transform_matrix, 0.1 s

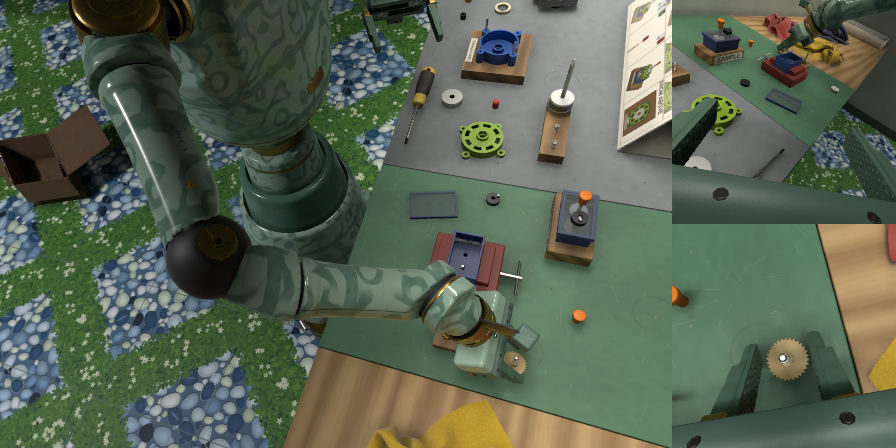R 624 -323 26, 57 6 -82, 10 -99 -1, 40. L 275 151 161, 57 -79 -23, -79 -61 10, 110. Base. Camera 577 -579 798, -34 41 -84, 89 42 -16
right matrix: 0.814 0.102 0.572 0.624 0.080 -0.995 0.064 -0.323 0.576 -0.006 -0.818 0.026; gripper: 0.040
left matrix: 0.219 -0.789 0.574 0.275 -0.126 -0.606 -0.785 0.151 0.968 0.100 -0.232 0.161; gripper: 0.110
base: 0.000 0.000 0.000

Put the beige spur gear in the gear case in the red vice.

right matrix: 0.814 0.102 0.572 0.624 0.080 -0.995 0.064 -0.324 0.576 -0.006 -0.818 0.025; gripper: 0.003
